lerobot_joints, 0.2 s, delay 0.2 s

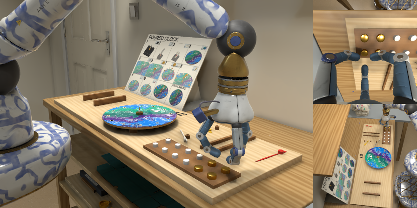R joints 39 41 -11 84 9 56 -112, 428 -381 57, -1 1 -100, 50 87 1, 27, tips 0 -22 133, 19 11 133, -19 11 132. Torso joints 490. Base. Camera -52 -783 355, 57 78 -28, 81 -59 -1
{"j1.pos": 38.9, "j2.pos": 40.9, "j3.pos": -10.8, "j4.pos": 84.3, "j5.pos": 8.6, "j6.pos": 56.3, "j7.pos": -112.1, "grip.pos": 19, "thumb_x.pos": 0.0, "thumb_y.pos": -21.6, "thumb_z.pos": 132.7, "index_x.pos": 18.9, "index_y.pos": 10.7, "index_z.pos": 132.8, "middle_x.pos": -18.9, "middle_y.pos": 10.8, "middle_z.pos": 132.4, "t1.pos": 490.3, "forward.pos": 0.0, "left.pos": 0.0, "turn_left.pos": 0.0}

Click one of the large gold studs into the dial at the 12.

{"j1.pos": 39.1, "j2.pos": 41.7, "j3.pos": -10.7, "j4.pos": 85.0, "j5.pos": 8.8, "j6.pos": 54.7, "j7.pos": -112.1, "grip.pos": 19, "thumb_x.pos": 0.0, "thumb_y.pos": -20.9, "thumb_z.pos": 132.0, "index_x.pos": 18.9, "index_y.pos": 10.7, "index_z.pos": 132.8, "middle_x.pos": -19.0, "middle_y.pos": 10.8, "middle_z.pos": 132.4, "t1.pos": 490.2, "forward.pos": 0.0, "left.pos": 0.1, "turn_left.pos": 0.0}
